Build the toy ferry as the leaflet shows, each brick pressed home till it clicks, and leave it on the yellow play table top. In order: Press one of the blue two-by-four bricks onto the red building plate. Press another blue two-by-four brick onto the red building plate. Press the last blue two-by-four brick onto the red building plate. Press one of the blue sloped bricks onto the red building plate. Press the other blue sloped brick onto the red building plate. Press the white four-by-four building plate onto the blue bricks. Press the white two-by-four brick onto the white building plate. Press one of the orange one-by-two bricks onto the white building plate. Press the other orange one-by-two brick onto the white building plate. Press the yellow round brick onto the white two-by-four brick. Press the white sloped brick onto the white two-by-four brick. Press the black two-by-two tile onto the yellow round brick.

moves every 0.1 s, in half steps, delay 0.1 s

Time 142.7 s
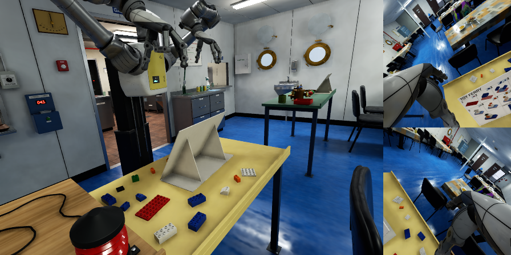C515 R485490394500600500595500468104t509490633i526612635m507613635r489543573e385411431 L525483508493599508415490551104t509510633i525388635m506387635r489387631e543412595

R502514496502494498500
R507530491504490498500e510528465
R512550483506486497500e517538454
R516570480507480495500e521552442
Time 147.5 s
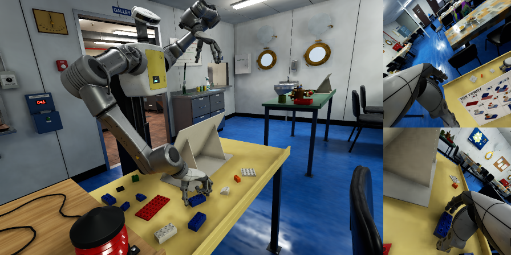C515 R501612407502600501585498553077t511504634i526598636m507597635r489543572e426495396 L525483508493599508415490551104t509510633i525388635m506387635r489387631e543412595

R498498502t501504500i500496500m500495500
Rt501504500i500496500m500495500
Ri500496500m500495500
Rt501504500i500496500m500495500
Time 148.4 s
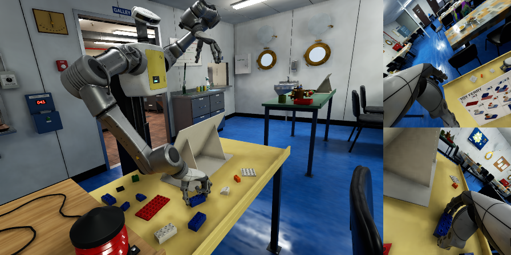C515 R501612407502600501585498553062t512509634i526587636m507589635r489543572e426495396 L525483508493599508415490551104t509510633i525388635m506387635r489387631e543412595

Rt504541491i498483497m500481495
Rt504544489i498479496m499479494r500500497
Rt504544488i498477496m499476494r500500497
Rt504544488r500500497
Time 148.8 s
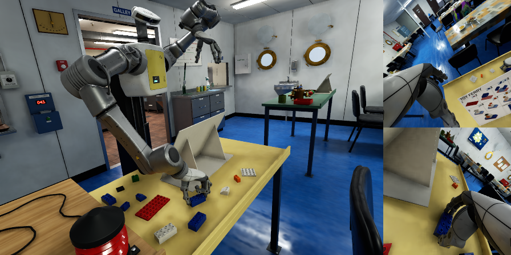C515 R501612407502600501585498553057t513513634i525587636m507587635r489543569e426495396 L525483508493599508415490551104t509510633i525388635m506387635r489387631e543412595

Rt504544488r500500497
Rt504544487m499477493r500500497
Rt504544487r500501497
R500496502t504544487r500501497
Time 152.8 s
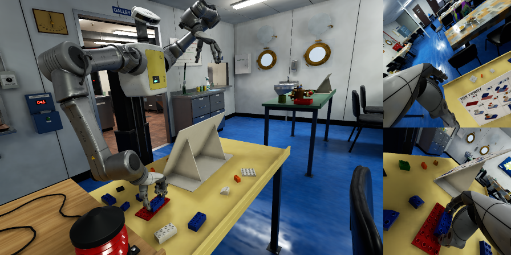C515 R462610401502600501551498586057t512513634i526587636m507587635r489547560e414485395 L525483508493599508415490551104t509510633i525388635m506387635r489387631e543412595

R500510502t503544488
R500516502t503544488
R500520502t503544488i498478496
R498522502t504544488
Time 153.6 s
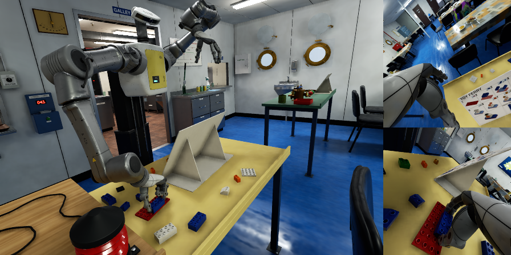C515 R463611401502600501551498586057t512513634i526586635m507586634r489547560e415487395 L525483509493599507415490551104t509510633i525388635m506387635r489387631e543412595

R498498502t504545488e506496499
R498496502t504545487e506494499
Rt504545488i498478496
Rt504545488
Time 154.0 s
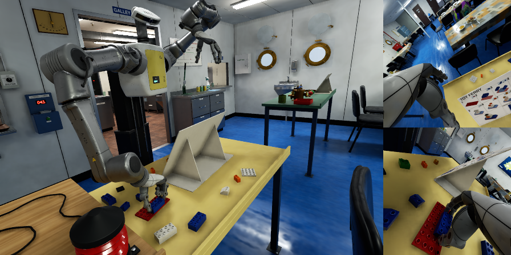C515 R462611401502600501551498586057t512513634i526586635m507586635r489547560e415486395 L526483508493599508415490551104t509510633i525388635m506387635r489387631e543412595

Rt504545488
Rt504545488
R500498502t504545488
Rt504545488
Rt504545488
Rt502526496i499488499m499487498
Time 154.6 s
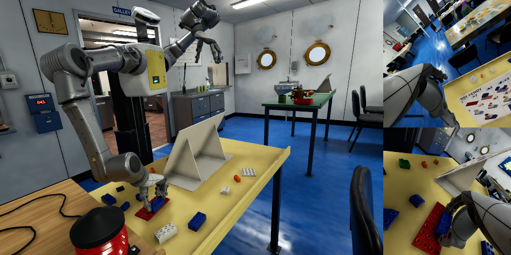C515 R462611401502600501551498586057t512513634i526586635m507586635r489547560e415485395 L525483508493599508415490551104t509510633i525388635m506387635r489387631e543412595

Rt500502500i500499500m500499500
Rt500499500i500501500m500501500
hold
Rt500501500i500501500m500501500
Rt500500499i500501500
Rt500497500i500505500m500504500
Rt499494500i500508500m500509500r500498505
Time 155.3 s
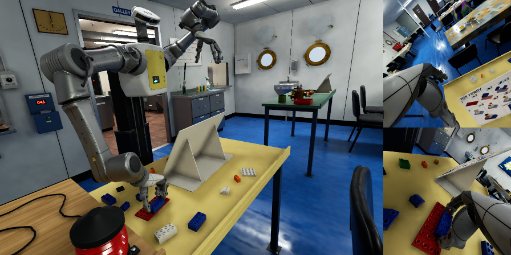C515 R462611401502600501551498586062t512510634i526588636m507589635r489547560e415485395 L525483508493599508415490551104t509510633i525388635m506387635r489387631e543412595

Rt499493500i500510500m500511500
Rr500499506
Rt500498500i499503500m499503500r500499506
Ri499500500m499500500r500499505
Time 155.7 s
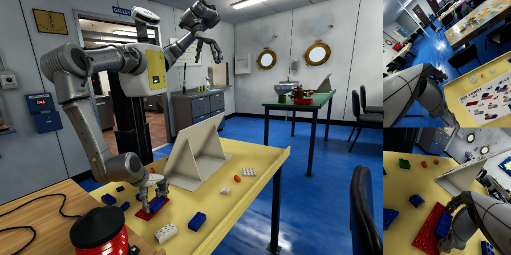C515 R462611401502600501551498586080t511503634i526599636m508599635r489545566e415485395 L525483508493599508415490551104t509510633i525388635m506387635r489387631e543412595

Rt500501500m499499500r500499504
Rm500499500
hold
hold
R498484502
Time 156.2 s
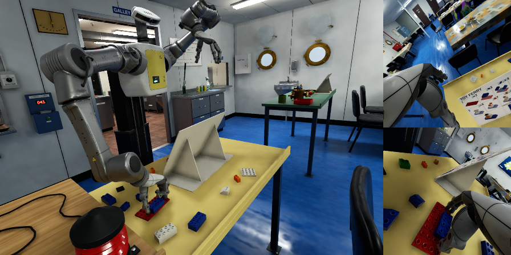C515 R462611401502600501551498586079t511504634i525598636m507599635r489544571e415485395 L525483508493599508415490551104t509510633i525388635m506387635r489387631e543412595

R500468502
R506450499
R515438492
R543440477500502500500
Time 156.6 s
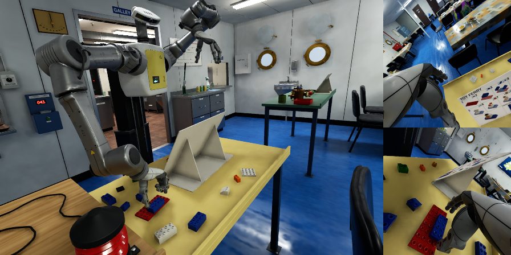C515 R463603401502600501551498586078t511504634i525598636m507599635r489544571e414480395 L525483508493599508415490551104t509510633i525388635m506387635r489387631e543412595

R573452460
R593470446502504500500
R601488441502506500500
R599506445e584548502
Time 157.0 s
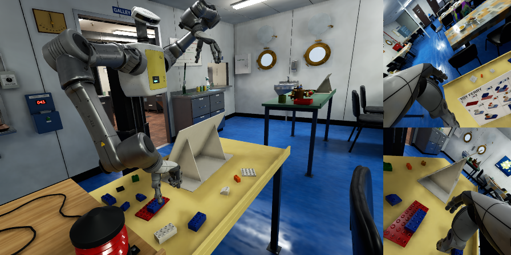C515 R480595391502600501553498585078t511504634i525598636m507599635r489544571e419478394 L525483508493599508415490551104t509510633i525388635m506387635r489387631e543412595

R590516452500504500500e586554508
R573522462e573560512
R549524473498502502500
R528524485
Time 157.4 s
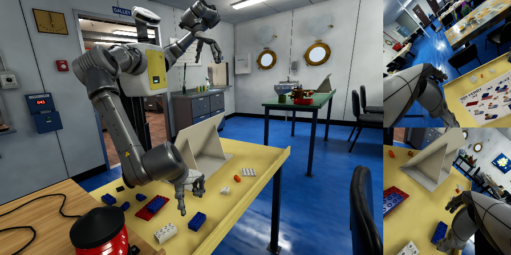C515 R498599381501600503555497583078t511504634i525598636m507599635r489544571e436489395 L526483508493599508415490551104t509510633i525388635m506387635r489387631e543412595

R513522495
R502514500
R500506502498502498500
hold
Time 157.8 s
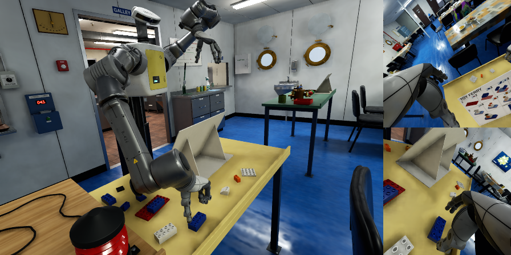C515 R501603379501600502556498583078t511504634i525598636m507599635r489544571e441496397 L525483508493599508415490551104t509510633i525388635m506387635r489387631e543412595

hold
hold
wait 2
R498506502
R496514502
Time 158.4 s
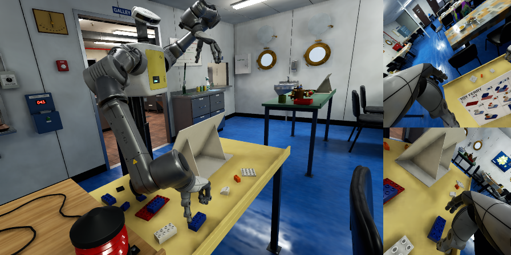C515 R501603379502600502556498583078t511504634i525598636m507599635r489544571e441496397 L525483508493599508415490551104t509510633i525388635m506387635r489387631e543412595

R498522504
R498528504
R500528504
R498522502
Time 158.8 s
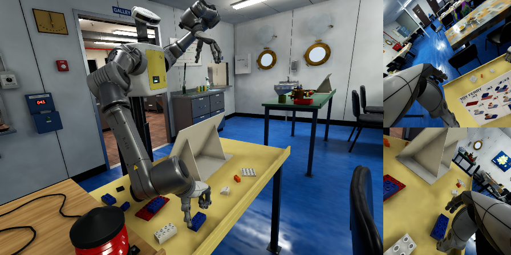C515 R500609379502600502556497583078t511504634i525598636m507599635r489544571e442501398 L525483508493599508415490551104t509510633i525388635m506387635r489387631e543412595

R500512502
R500506504
hold
hold
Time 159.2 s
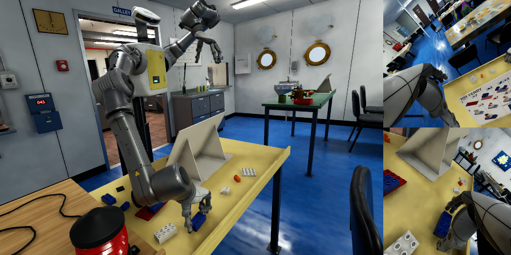C515 R500612379502600502556497583078t511504634i525598636m507599635r489544571e444505400 L525483508493599508415490551104t509510633i525388635m506387635r489387631e543412595

R498496502t500502500i500499500m500498500
Rt501506500i500496500m500495500
Rm500495500
Rt501505500i500496500m500495500
Rt501505500i500496500m500495500
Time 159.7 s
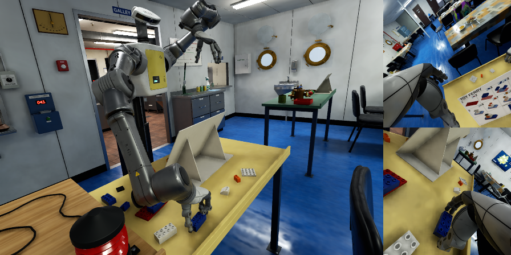C515 R500613379502600502556498583070t512508634i525595636m507595635r489544571e444505400 L525483508493599508415490551104t509510633i525388635m506387635r489387631e543412595

Rt501505500i500496500m500495500
Rt501505500i500496500m500495500
Rt500499500i500495500m500499500
Rt500499500
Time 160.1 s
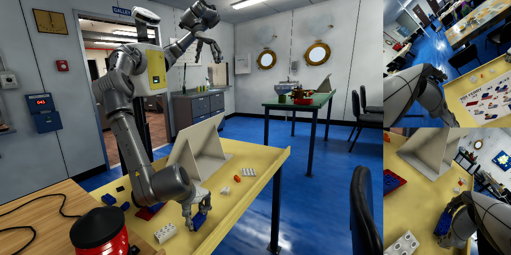C515 R500613379502600502556498583062t512512634i525591636m507590635r489544571e444505400 L525483508493599508415490551104t509510633i525388635m506387635r489387631e543412595

Rt500501500i501500500m500499500
Rt501519499i500494500m500492499r500500499
Rt503535493i499486498m500484496r500500497
Rt504544488i498479496m499479494
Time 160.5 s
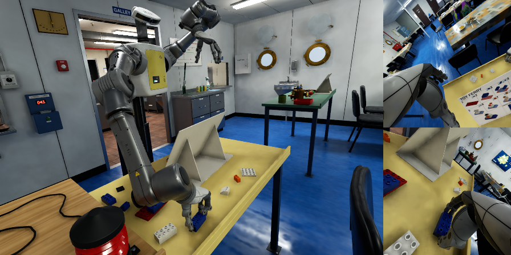C515 R500613379502600502556498583060t512513634i526589636m507589635r489544571e444505400 L525483508493599508415490551104t509510633i525388635m506387635r489387631e543412595

Rt504542488m499478494r500500497
Rt504543488i498477496m499476494r500500497
Rt504543488r500500497
Rt504543487r500500497
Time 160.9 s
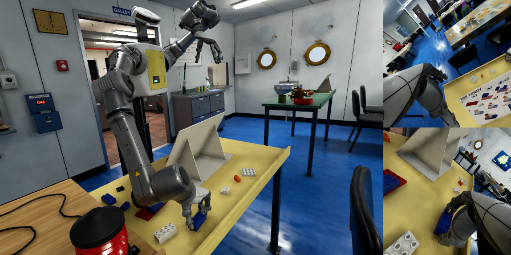C515 R500613379502600502556498583057t513515634i526589635m507589635r489544567e444505400 L525483508493599508415490551104t509510633i525388635m506387635r489387631e543412595

R498496504t504543487r500501497
R498486504t504543487r500501497
R498470504t504543487r500501497
R493452505t504543487
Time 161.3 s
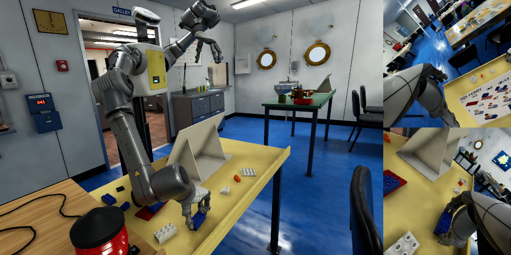C515 R500612379502600502556498583057t513515634i526588635m507588635r489544564e443504399 L525483508493599508415490551104t509510633i525388635m506387635r489387631e543412595

R485438510500498500500t504543487r500501498
R459438524t504543487
R435444539502496500500t504543487r500502499
R414458551502496500500t504543487
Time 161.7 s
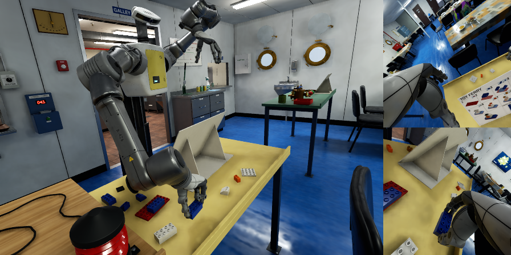C515 R496601381502600501556498583057t513515634i526588635m507588635r489546561e436491395 L525483508493599508415490551104t509510633i525388635m506387635r489387631e543412595

R403474557502496500500t504543487
R399490559502496500500t504543487
R401500559502496500500t504543487
R407510556502496500500t504543487e455474505
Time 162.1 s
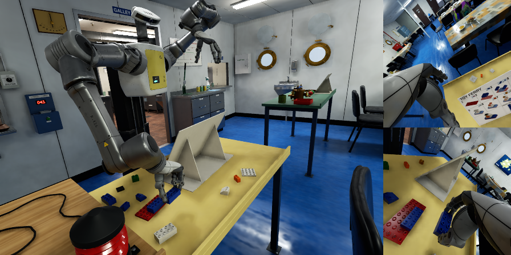C515 R477595392502600501553498585057t513515634i526588635m507588635r489547560e419478394 L525483508493599508415490551104t509510633i525388635m506387635r489387631e543412595

R416516551502496500500t504543487
R433522541500496500500t504543487
R448524528t504543487
R470522519t504543487
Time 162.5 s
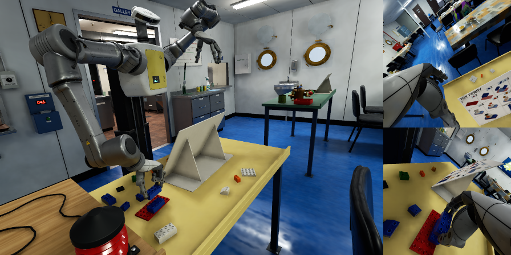C515 R459599403502600501551498586057t513515634i526588635m507588635r489547560e410474395 L525483508493599508415490551104t509510633i525388635m506387635r489387631e543412595

R485520510t504543487
R495512506t504543487
R498504504t504543487
Rt504543487
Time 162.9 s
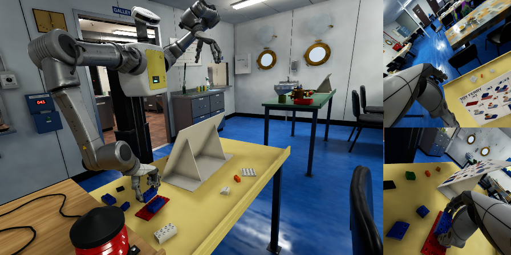C515 R455603405502600501551498586057t513515634i526588635m507588635r489547560e409476395 L525483508493599508415490551104t509510633i525388635m506387635r489387631e543412595

Rt504543487
Rt504543487
Rt504543487
Rt504543487
Rt504543487
Rt504543487m500477494
Rt504543487
Rt503543487
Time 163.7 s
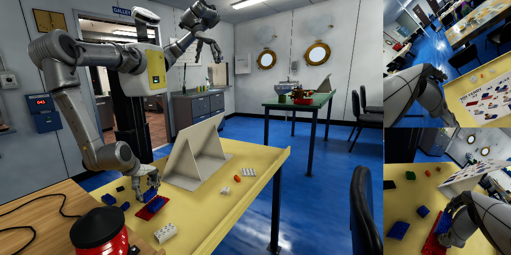C515 R455603405502600501551498586057t513515634i526588635m507588635r489547560e409476395 L525483508493599508415490551104t509510633i525388635m506387635r489387631e543412595

Rt503543487
R498500502t504543487
R498502500t504543487
R498504500498498500500t504543487
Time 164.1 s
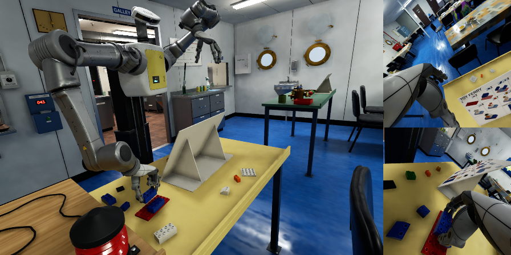C515 R455603405502600501551498586057t513515634i526588635m508588635r489547560e409476395 L525483508493599508415490551104t509510633i525388635m506387635r489387631e543412595

R498512502t504543487
R498518502t504543487
R500520502t504543487
R502516500t504543487
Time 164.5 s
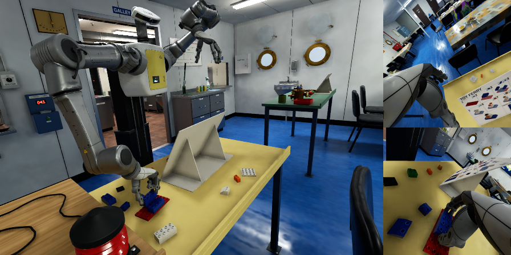C515 R455607404502600501550499587057t513515634i526588635m508588635r489547560e410479395 L525483508493599508415490551104t509510633i525388635m506387635r489387631e543412595

R502512500t504543487
R500508502t504543487
R500506504t504543487
R500504504t504543487
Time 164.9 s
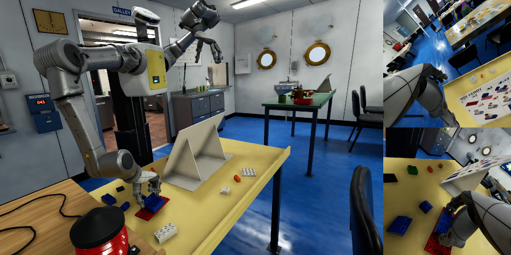C515 R455610404502600501550499587057t513515634i526588635m508588635r489547560e411482395 L525483508493599508415490551104t509510633i525388635m506387635r489387631e543412595

R500506504t504543487
R500512502t504543487
R500516502t504543487
R498520502t504543487
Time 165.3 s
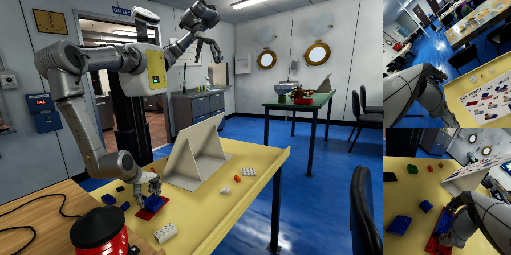C515 R456611404502600500550499587057t513515634i526588635m508588635r489547560e411483395 L525483509493599508415490551104t509510633i525388635m506387635r489387631e543412595

R498524502t504544487
R498522502t504544487
R498520502500500500500t504544487m498478495
R498518502t504544487
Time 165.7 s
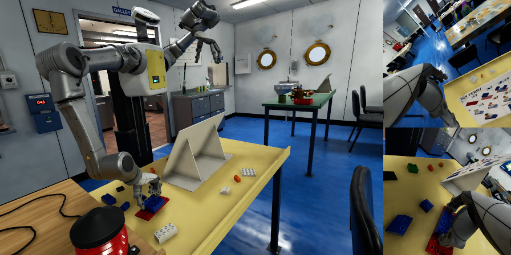C515 R456612405502600501550498587057t513514634i526587635m508588634r489547560e412484395 L525483509493599507415490551104t509510633i525388635m506387635r489387631e543412595

R498508502t504544487
R498498502t504544487
R500498502t504544487
R500498502t504544488
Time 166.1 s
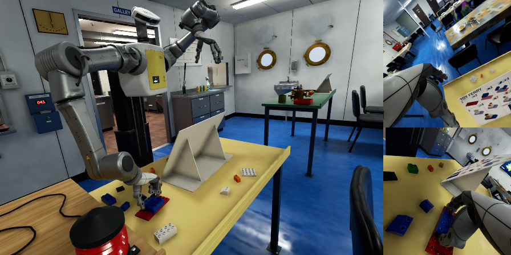C515 R456612405502600501550498587057t513514634i526587635m507588635r489547560e411484395 L525483508493599508415490551104t509510633i525388635m506387635r489387631e543412595

Rt504544488
Rt504544488
Rt504544487
Rt504544487
Rt503534492i499484498m500483496
Rt501512499i500494500m500494499
Rt500499500i500501500m500500501
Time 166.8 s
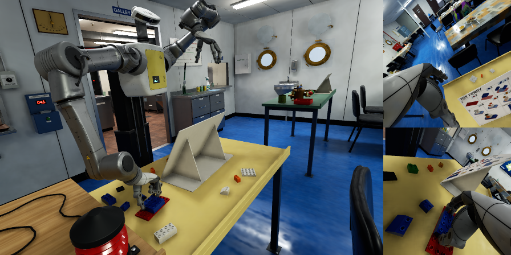C515 R456611405502600501550498587057t513514634i526588635m507588635r489547560e411484395 L525483508493599508415490551104t509510633i525388635m506387635r489387631e543412595

Rm500501500
Ri500501500
Rt500501500i500501500m500501500
Rt500498500i500503500m500503500
Rt499494500i500507500m500507500r500499503
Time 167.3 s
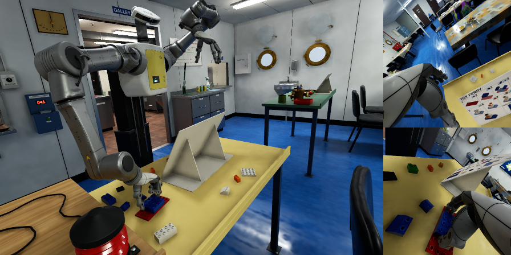C515 R456612405502600501550498587062t512511634i526590635m507590635r489547560e411484395 L525483508493599508415490551104t509510633i525388635m506387635r489387631e543412595

Rt499491499i500509500m500509500r500497506
Rt499492500i500509500m500509500r500497507
Rt499497500i500504500m500505500r500498507
Ri500501500m500501500r500499505
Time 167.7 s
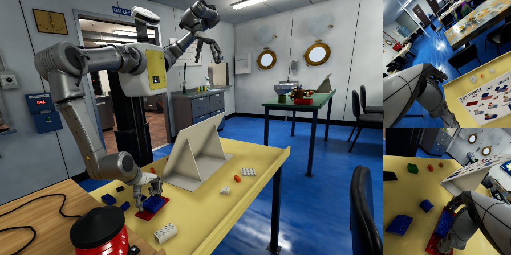C515 R456612405502600501550499587081t511503634i526600635m507600635r489544567e411484395 L525483508493599508415490551104t509510633i525388635m506387635r489387631e543412595

Ri500498500m500498500
Rt500501500r500500502
Rm500498500
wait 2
R498486502
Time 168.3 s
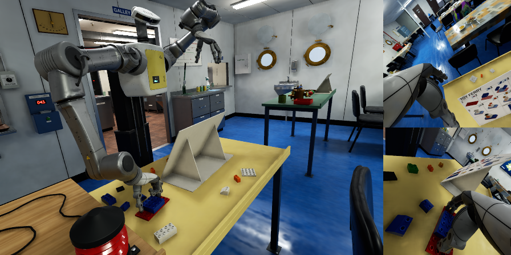C515 R456612405502600501550499587079t511503634i526599635m507598635r489543571e411484395 L525483508493599508415490551104t509510633i525388635m506387635r489387631e543412595

R498472502500498500500
R496456504500494500500
R489448507500486500500
R474452513500474500500
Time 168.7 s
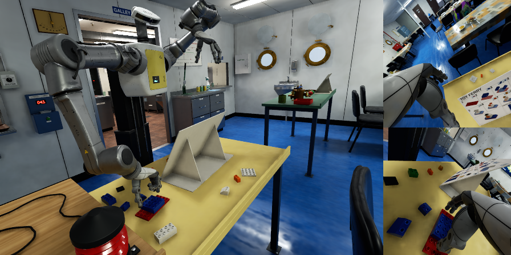C515 R455605405502600500547499588079t511503634i526599635m507598635r489543571e410479395 L525483508493599508415490551104t509510633i525388635m506387635r489387631e543412595

R458462519502464500500
R449474522502456500500
R445486524502452502500
R445494522500452502500
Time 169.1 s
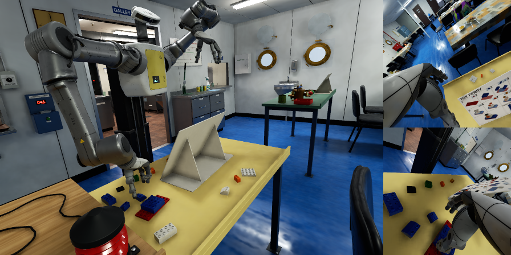C515 R446598409502600501520499598079t511503634i526599635m507598635r489543571e408472395 L525483508493599508415490551104t509510633i525388635m506387635r489387631e543412595

R447498522500452502500
R447500520502450502500
R448500518502450502500e514500498
R448500516500450502500e514500498
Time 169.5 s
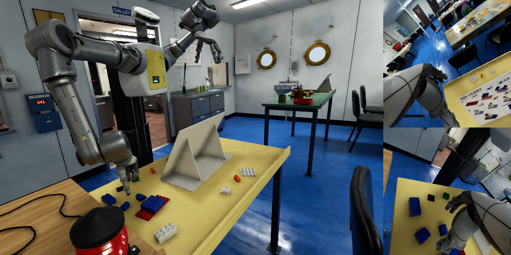C515 R435598413501600501484499599079t511503634i526599635m507598635r489543571e408470395 L525483508493599508415490551104t509510633i525388635m506387635r489387631e543412595

R446500516500450502500e514498498
R444500512502450502500e508504499
R443502510502452504500e506504499
R443504508500454504500
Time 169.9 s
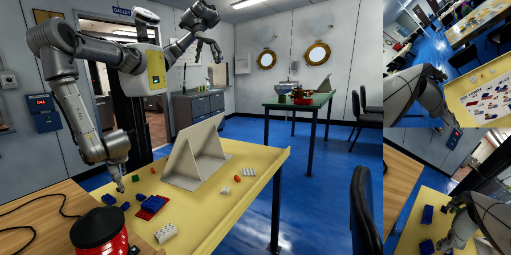C515 R423598415500600502449498586079t511503634i526599635m507598635r489543571e410469395 L525483508493599508415490551104t509510633i525388635m506387635r489387631e543412595

R445506506500458502500
R453512507500466502500
R463516506500474502500
R477518503500482502500
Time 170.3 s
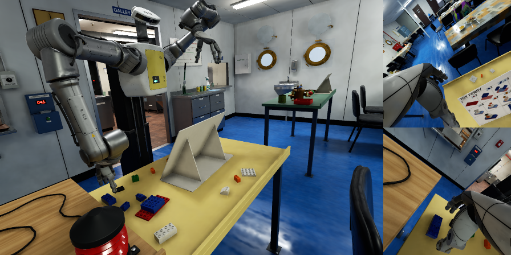C515 R412600416499600502427498569079t511503634i526599635m507598635r489543571e410469395 L525483508493599508415490551104t509510633i525388635m506387635r489387631e543412595

R490516503500490502500
R496510504
hold
R500500502500500500500
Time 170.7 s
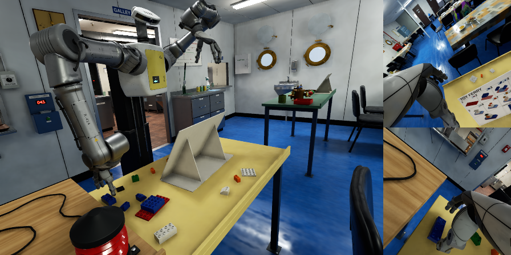C515 R410603416498600502423497564079t511503634i526599635m507598635r489543571e412473395 L525483508493599508415490551104t509510633i525388635m506387635r489387631e543412595

hold
hold
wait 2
R500506500
R502514500
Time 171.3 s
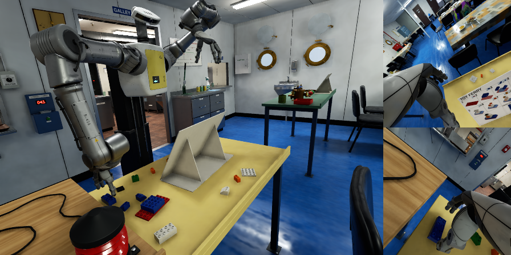C515 R410604416498600502423497564079t511503634i526599635m507598635r489543571e412473395 L525483508493599508415490551104t509510633i525388635m506387635r489387631e543412595

R500524500
R500530502
R500528502
R500522504
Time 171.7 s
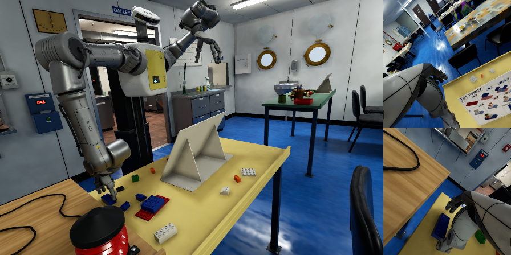C515 R411609416498600502423497564079t511503634i526599635m507598635r489543571e414478394 L525483508493599508415490551104t509510633i525388635m506387635r489387631e543412595

R498514502
R498506502
hold
R500500502
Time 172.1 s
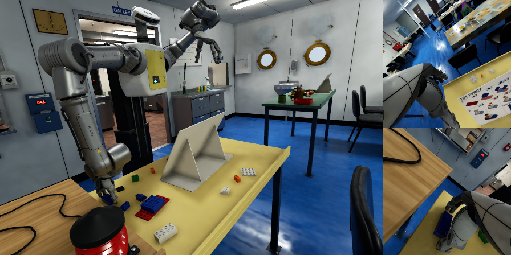C515 R411612416498600502423497564079t511503634i526599635m507598635r489543571e415481394 L525483508493599508415490551104t509510633i525388635m506387635r489387631e543412595

Rt500502500i500497500m500498500
Rt501505500i500494500m500495500
Rt501505500i500494500m500495500
Rt501505500i500494500m500495500
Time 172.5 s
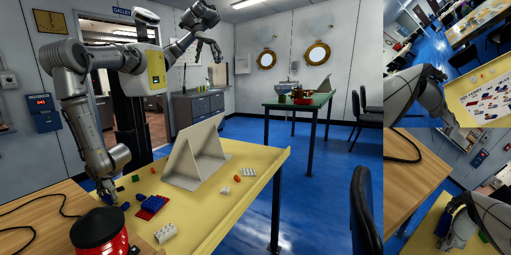C515 R411613416498600502423497564072t511506634i526594635m507595635r489543571e415481394 L525483508493599508415490551104t509510633i525388635m506387635r489387631e543412595

Rt501505500i500494500m500495500
Rt501505500i500494500m500495500
Rt501505500i500495500m500495500
Rt500500501i500499500m500495500
